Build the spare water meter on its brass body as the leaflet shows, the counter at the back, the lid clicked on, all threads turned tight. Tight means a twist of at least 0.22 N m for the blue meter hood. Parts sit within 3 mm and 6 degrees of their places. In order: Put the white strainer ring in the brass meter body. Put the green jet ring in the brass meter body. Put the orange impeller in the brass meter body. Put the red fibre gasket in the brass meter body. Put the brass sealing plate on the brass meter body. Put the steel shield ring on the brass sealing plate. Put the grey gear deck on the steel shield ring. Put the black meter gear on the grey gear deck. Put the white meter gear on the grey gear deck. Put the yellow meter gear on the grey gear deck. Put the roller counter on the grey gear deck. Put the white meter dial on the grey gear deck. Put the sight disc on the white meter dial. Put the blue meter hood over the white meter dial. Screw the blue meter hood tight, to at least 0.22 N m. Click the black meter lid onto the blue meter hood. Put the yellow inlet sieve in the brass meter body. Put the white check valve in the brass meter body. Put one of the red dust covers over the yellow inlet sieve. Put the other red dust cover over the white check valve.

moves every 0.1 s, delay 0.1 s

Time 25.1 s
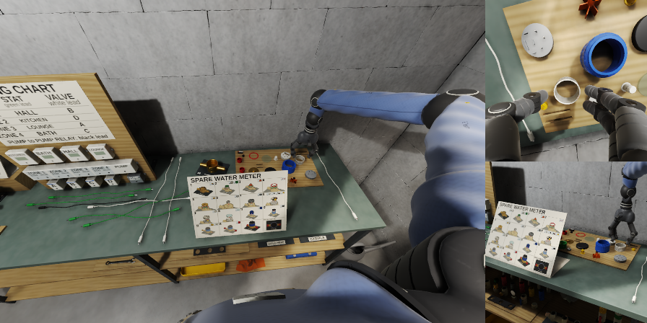C547 R586688442500600500402500521065t500456677i515543678m485543678e639564355 E484546

R499498499
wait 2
R499504499
R499510500
R500513500
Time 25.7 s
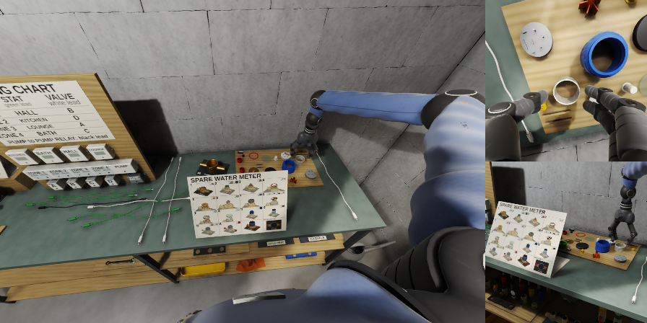C547 R586690442500600500402500521065t500456677i515543678m485543678e638565355 E484546

R500512500
R499509498500500500500
R499505498
hold
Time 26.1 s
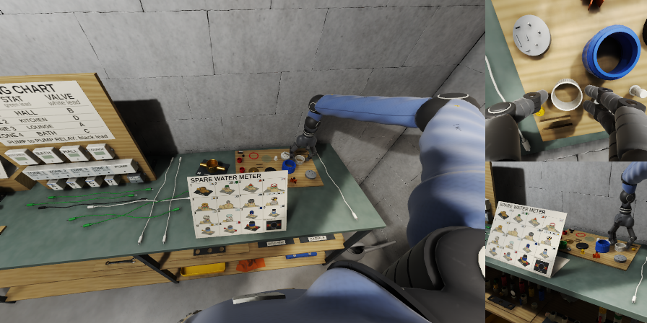C547 R586695442500600500402500521065t500456677i515543678m485543678e637567356 E484546

hold
Rt500504500i500495500m500495500
Rt500512500i500487500m500487500
Rt500512500
Rt500502499i500498499m500498499
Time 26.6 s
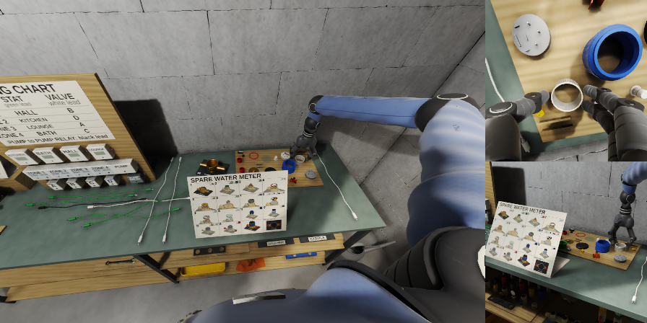C547 R586695442500600500402500521056t500460677i515538679m485538679e637567356 E484546

Rt500504498i500498498m500497498
Rt500509498i500495498m500494498
Rt500510498i500494499
Rt500510498i500493499m500492499
Ri500492499
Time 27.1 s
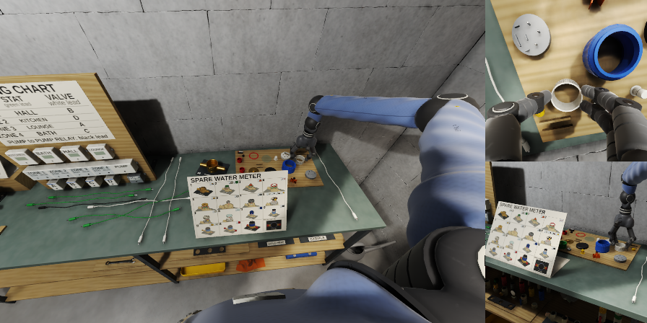C547 R586695442500600500402500521051t500463676i515536678m485536678e637567356 E484546

R499496499
R499492499
R499487499
R499483498
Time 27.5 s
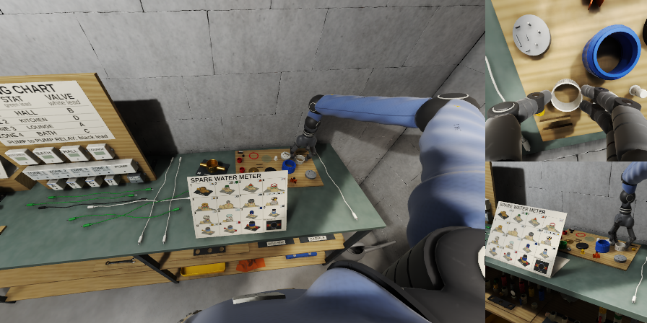C547 R586693442500600500402500521050t500463676i515535678m485536678e638566355 E484546

R499480499e499493502
R499481499e498493503
R499487499e498496502
hold
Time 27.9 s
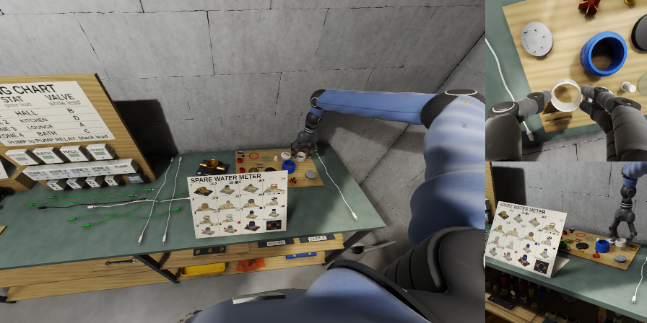C547 R586687442500600500402500521050t500463676i515535678m485536678e639563355 E484546

hold
hold
hold
hold
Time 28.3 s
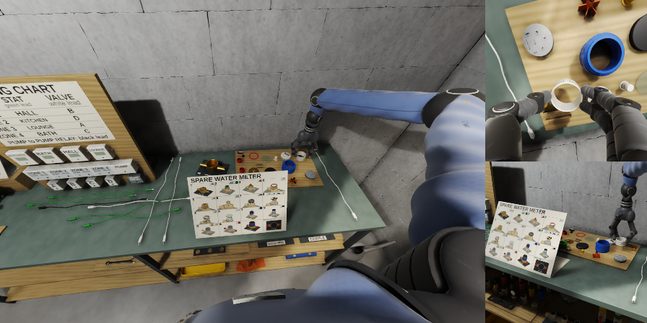C547 R586687442500600500402500521050t500463676i515535678m485536678e639563355 E484546

R500498498
hold
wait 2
R485487503
R470476508
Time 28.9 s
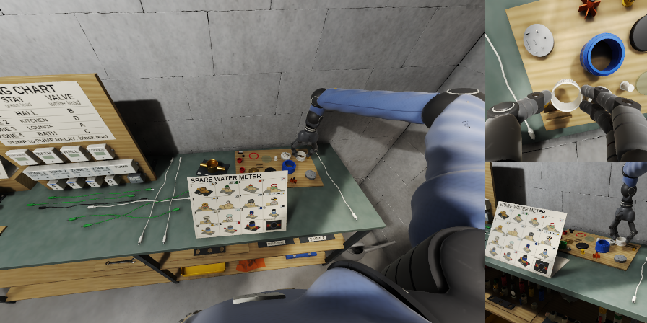C547 R586686442500600500402500522050t500463676i515535678m485536678e638563356 E484546

R456473509e473482522
R450476506e469480525
R445480502e467480524
R445486497
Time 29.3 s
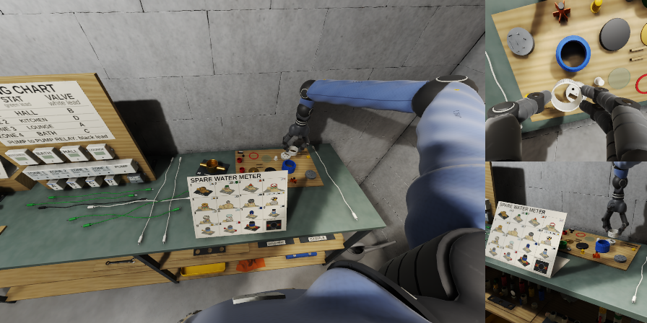C547 R567676446500600500402500521050t500463676i515535678m485536678e627554364 E484546

R445491495e469495520
R445495492e468496519
R444496491e465491519
R443496490e464492518
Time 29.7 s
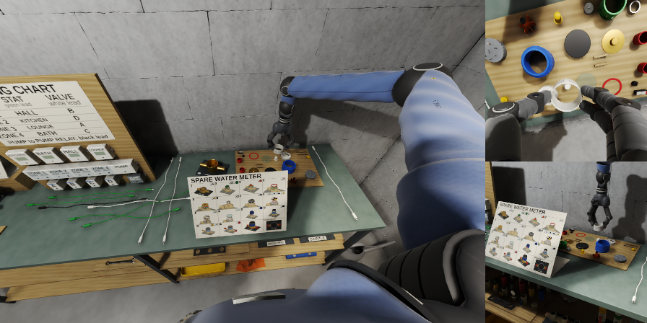C547 R544674444500600500402500522050t500463676i515535678m485536678e613551372 E484546

R443498489e465497517
R445499488
R444498488
R445502486
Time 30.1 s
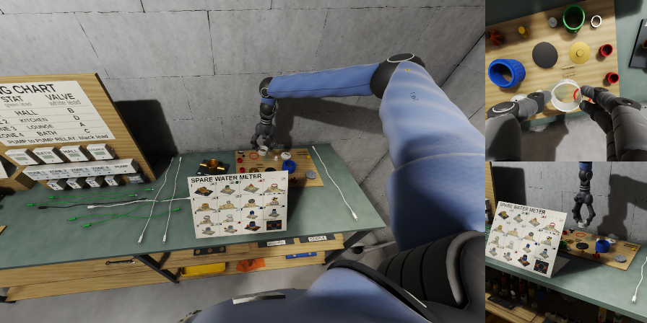C547 R520674439501600500402501522050t500463676i515535678m485536678e599550379 E484546

R444500488e461507513
R444500488e460505513
R443500488e456501512
R444499488500500501500e453492510
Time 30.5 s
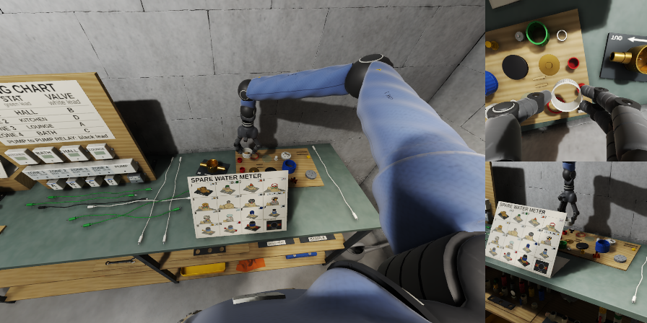C547 R496674434501600500402501521050t500463676i515535678m485536678e581551384 E484546

R444500488e452492509
R445499488
R444499488
R446501488
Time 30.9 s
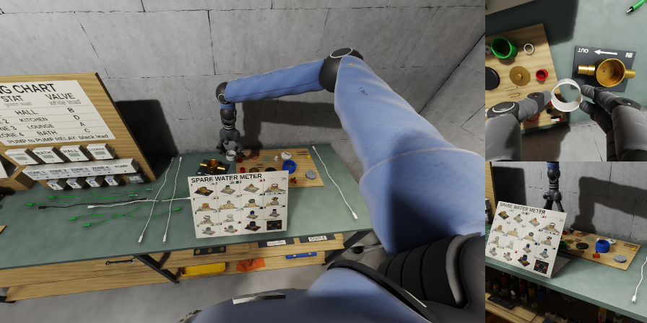C547 R473675430500600500402500522050t500463676i515535678m485536678e562550387 E484546

R447500489e453506502
R451500490
R466504492
R484508494
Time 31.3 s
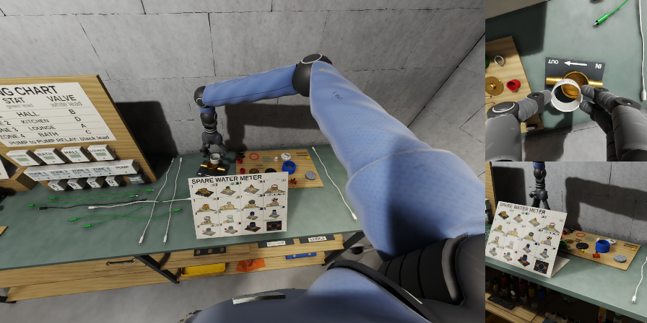C547 R454677426500600500402500522050t500463676i515535678m485536678e547553387 E484546

R496504498
hold
hold
hold
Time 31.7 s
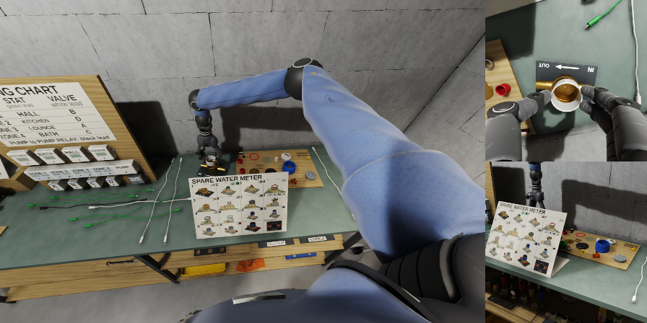C547 R450679425500600500402500522050t500463676i515535678m485536678e544555387 E484546

R501500501
R503502503
R503507503
R501511500
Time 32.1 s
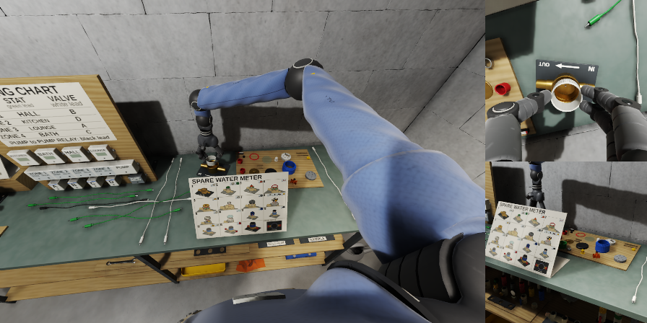C547 R451680426500600500402500521050t500463676i515535678m485536678e544556387 E484546

R499514499
R499513499
R500509498
R500506498
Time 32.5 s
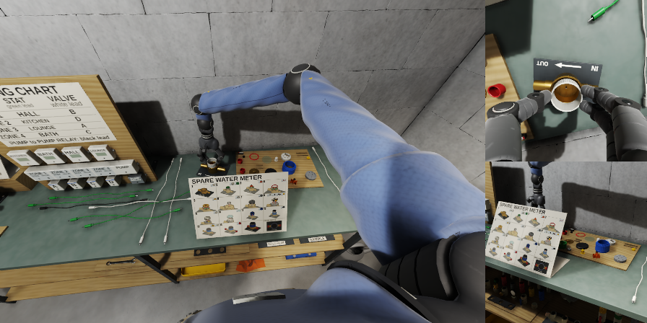C547 R451687427500600500402500522050t500463676i515535678m485536678e543560387 E484546

R499505499
R499504499
hold
hold
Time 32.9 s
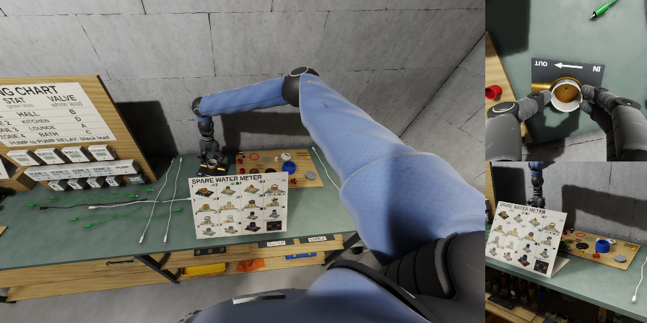C547 R451689427500600500402500521050t500463676i515535678m485535678e543561387 E484546

Rt500505499i500497499m500496499
Rt500499500i500499500m500499500
Rt500499500i500502500m500502500
Rt500498500i500503500m500503500
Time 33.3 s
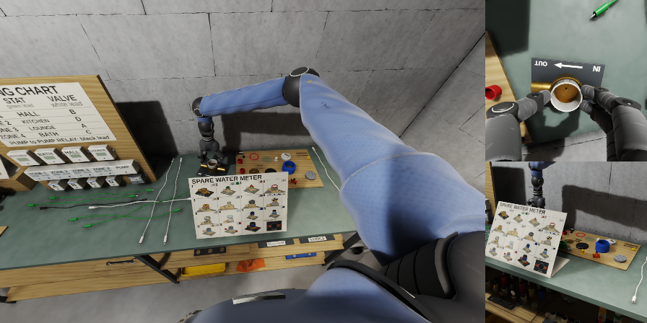C547 R451689427499600500402499521053t500460676i515535678m485536678e543561387 E484546

Rt500497500i500505500m500505500
Rt500497500i500505500m500505500
Rt500498500i500505501m500503500
Ri500503500m500502500
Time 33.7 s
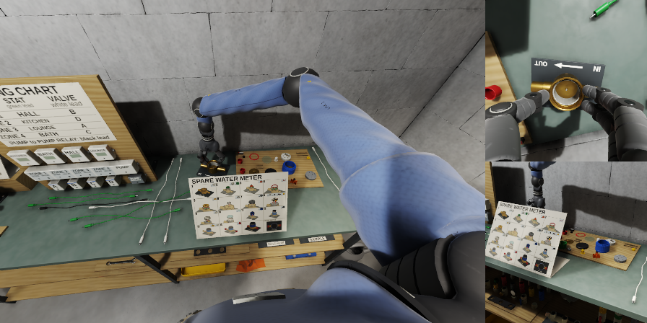C547 R451689427500600500402500521060t500458676i515540678m485541678e543561387 E484546

hold
Ri500501500
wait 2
R499495498
R502491497
R515486492t500503500i500497500m500498500
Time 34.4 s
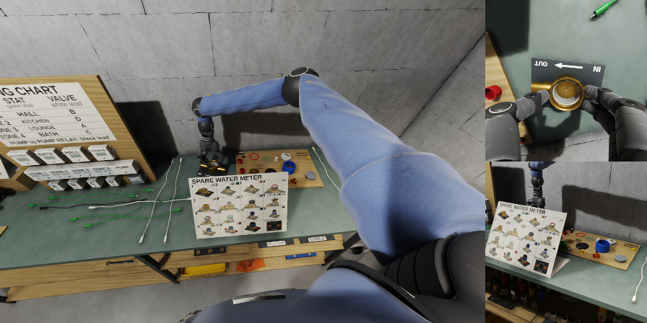C547 R451689426500600500402500521061t500458676i515542678m485541678e543561387 E484546

R531485486t500501500i500498500
R542488482500501500500t500504500i500497500m500497500
R545493480t500500501i500499500m500499500
R545497480499502499500t500499500
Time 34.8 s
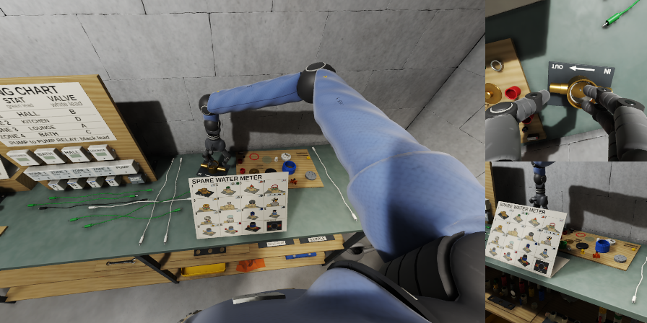C547 R464683421500600501403499522057t500460677i515539678m485539678e562557387 E484546

R544498480t500499500
R544498479499502500500e545498494
R545499480500502500500
R546501479
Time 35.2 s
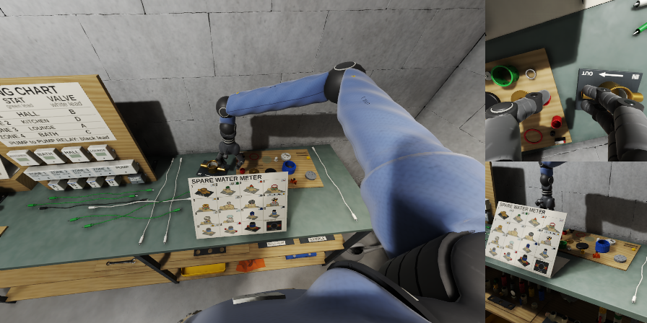C547 R484681413500600500403499525058t500459677i515539678m485539678e583554384 E484546

R546501480499502499500
R545507480e540504487
R543510481e539504485
R539512482500501500500e536506486
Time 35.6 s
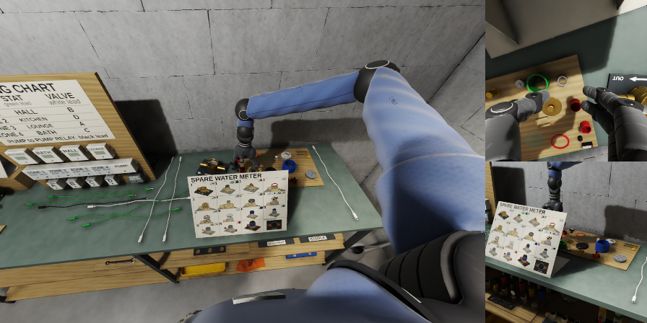C547 R503683405500600500404500527058t500459677i515539678m485539678e600555378 E484546

R533512485
R519509490
R505499497
hold
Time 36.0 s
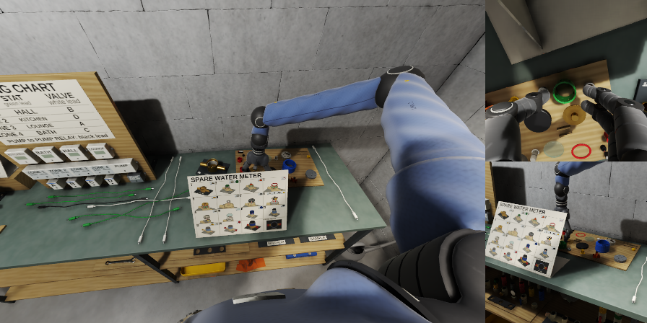C547 R514687400500600500404499528058t500459677i515539678m485539678e609556375 E484546

hold
R501504500500504500500
R503510500500507500500
R503513499500505500500
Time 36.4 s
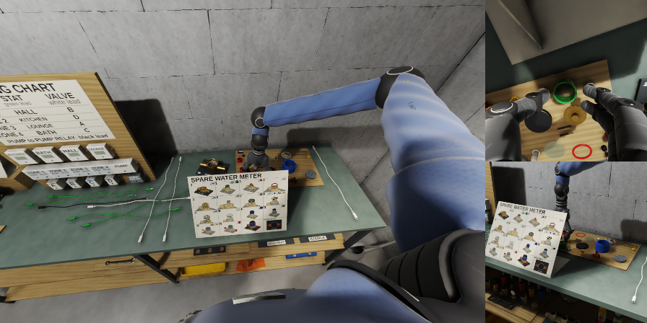C547 R515689400500600500405500531058t500459677i515539678m485539678e609558375 E484546

R500511499500502500500
R499508499
R499505499
R499502499
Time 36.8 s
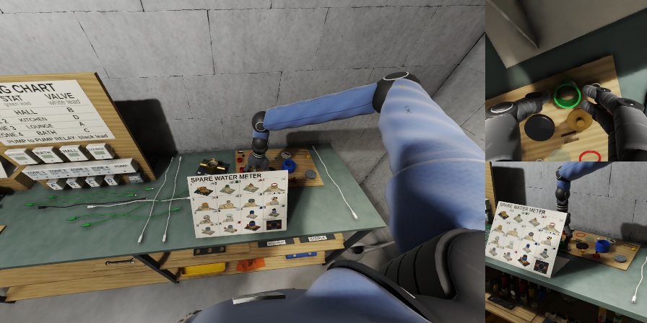C547 R515694400500600500406500534058t500459677i515539678m485539678e609561375 E484546

hold
hold
Rt500509500i500492500m500492500
Rt500512500i500488500m500488500
Rt500508500i500493500m500493500
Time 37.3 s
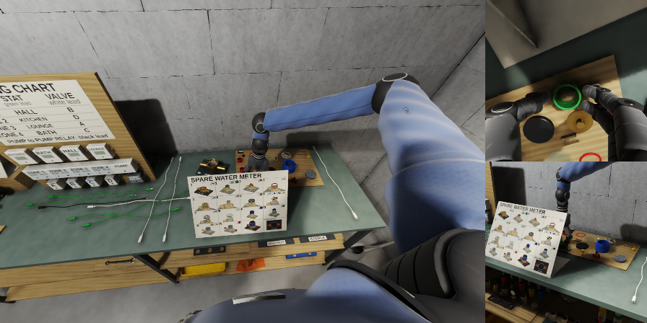C547 R515694400500600500406500534054t500461677i515538678m485538678e609561375 E484546

Rt500502499i500499499m500499499
Rt500505498i500499499m500497499
Rt500507497i500496498m500495498
Ri500496499m500494499
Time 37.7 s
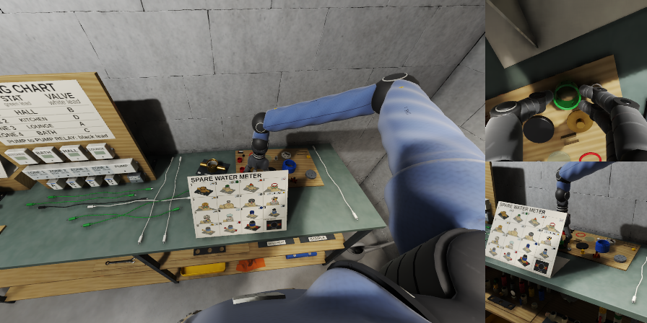C547 R515694400500600500406500534045t500466677i515533678m485534678e609561375 E484546

Rt500508498i500494499m500492498
R499497498
R499495498t500507499
R500491499i500495499m500493499
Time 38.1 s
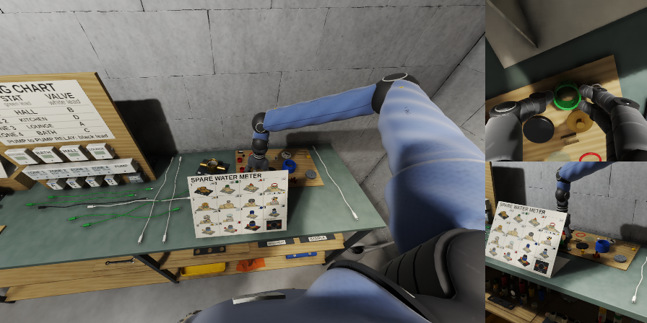C547 R515694400500600500406500534044t500466676i515532678m485534678e609561375 E484546

R500485499
R499481499e501488500
R499480498e501487500
R499484499e502493499
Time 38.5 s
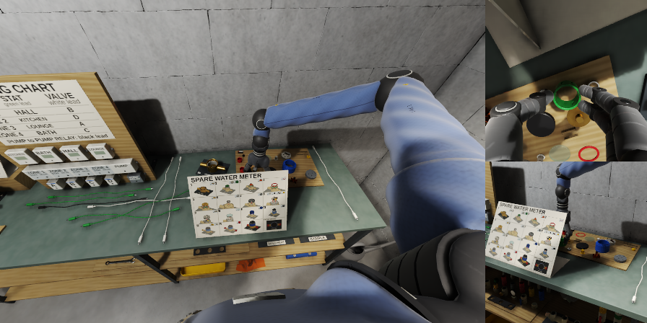C547 R515688400500600500406500534044t500466676i515532678m485533678e610556374 E484546

R500492499
hold
hold
hold
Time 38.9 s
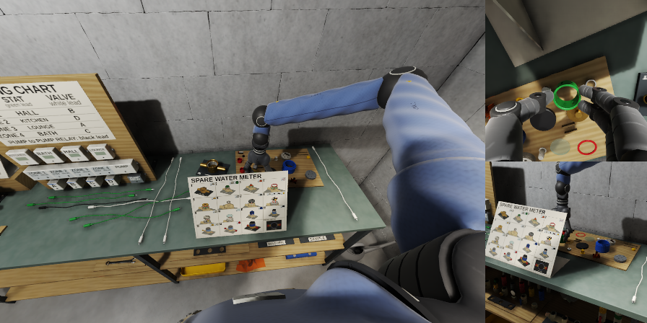C547 R515686400500600500406500534044t500466676i515532678m485533678e610556374 E484546

R485491504
R471483510
R460480514
R457483516
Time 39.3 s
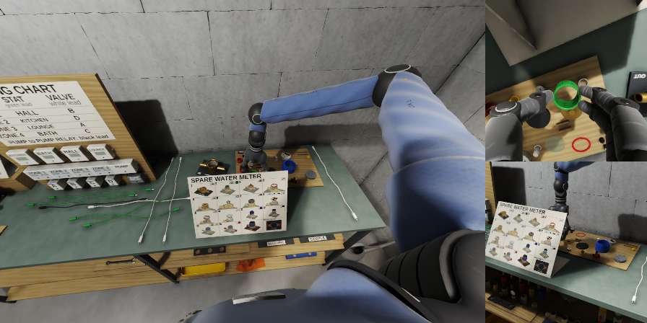C547 R507682403500600500406500534044t500466677i515532678m485533678e601555378 E484546

R455485517
R455488517
R454491517
R453493517
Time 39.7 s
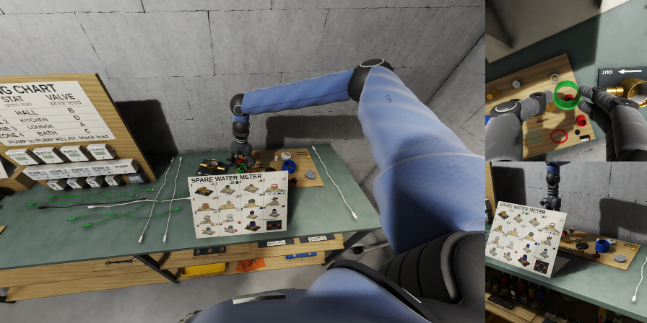C547 R489677411500600500406500534044t500466677i515532678m485533678e583554384 E484546

R453496518
R453498518
R453501517
R454503517e448498505
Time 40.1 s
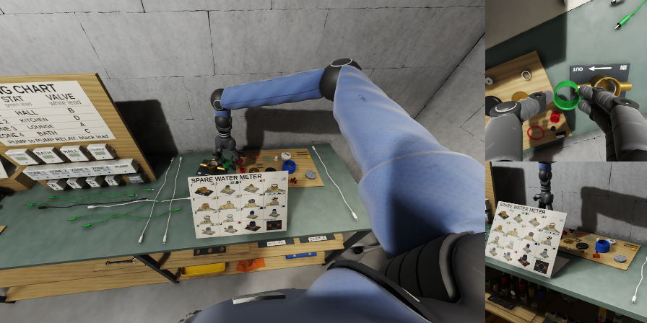C547 R471676418500600499406500534044t500466677i515532678m485533678e568555386 E484546

R457505516
R462505514
R476509508
R489509503
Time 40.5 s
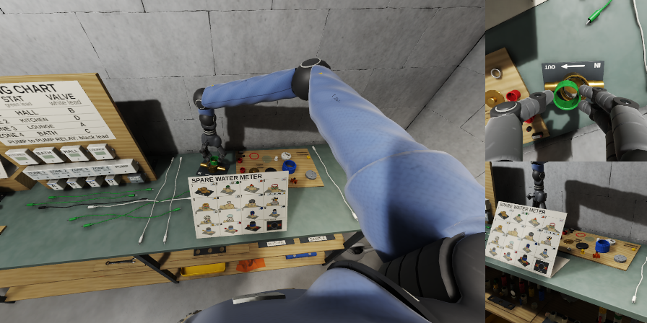C547 R452679426500600499406501534044t500466677i515532678m485533678e545556387 E484546

R498506499
hold
hold
R499498499
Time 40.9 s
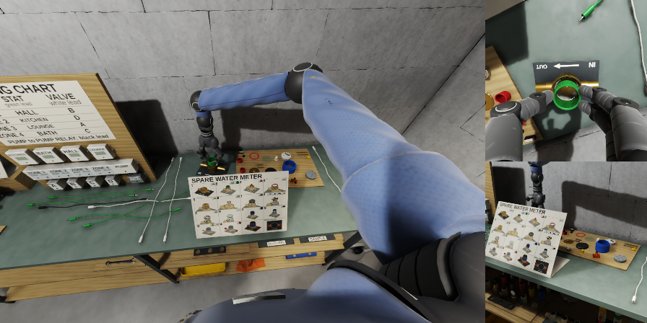C547 R451682426500600500406500534044t500466677i515532678m485533678e544558387 E484546

R499499499
R499505499
R499511499
R499511499
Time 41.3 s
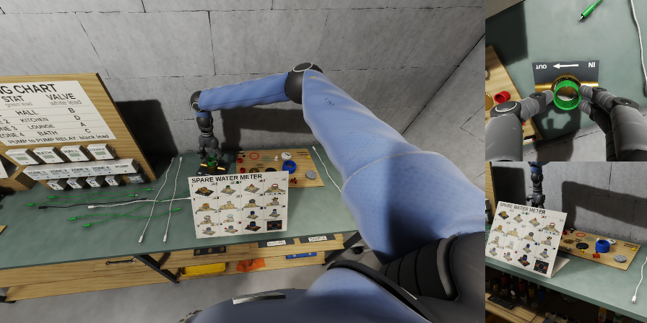C547 R451683427500600500406500534044t500466677i515532678m485533678e544558387 E484546

R499507499
R500505499
R500504499
hold
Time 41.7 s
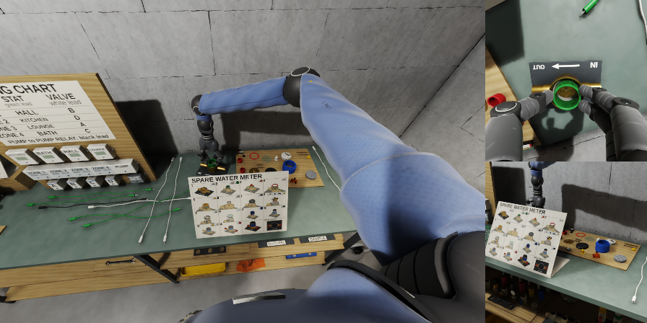C547 R451687427500600500406500534044t500466677i515532678m485533678e544561387 E484546

hold
Rt500506499i500497500m500495499
Rt500502500i500499500m500498500
Rt500499500i500501500m500501500
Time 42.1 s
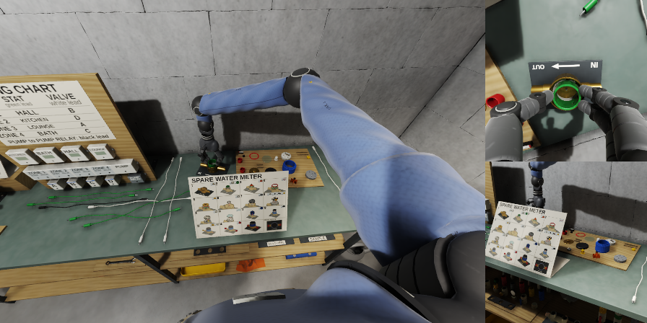C547 R451687427500600500406500534044t500466677i515532678m485533678e544562387 E484546

Rt500498500i500503500m500502500
Rt500497499i500504500m500504500
Ri500504500m500504500
Rt500498500m500504501
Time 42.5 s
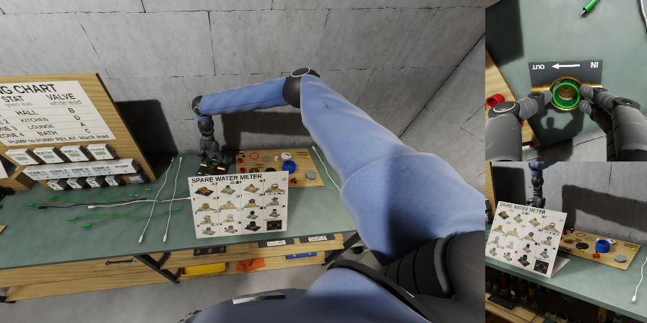C547 R451687427500600500406500534049t500463677i515533677m485534677e544562387 E484546

Ri500504500m500504500
Rm500504501
Ri500503501m500504501
Rm500504501
Ri500500501
Ri500498500
Ri500499500m500499500
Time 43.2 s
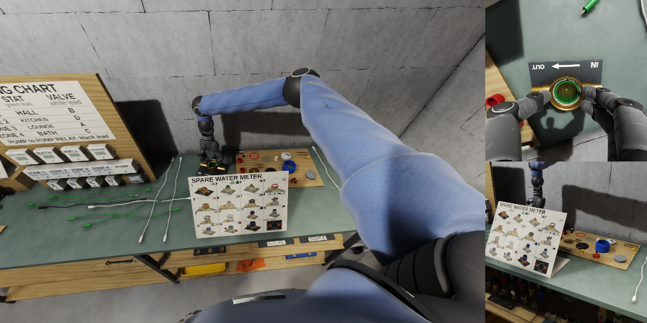C547 R451688427500600500406500534055t500461677i515538678m485540678e544562387 E484546

hold
R499496498m500498500
R499492498
R509488497t500509500i500491500m500492500
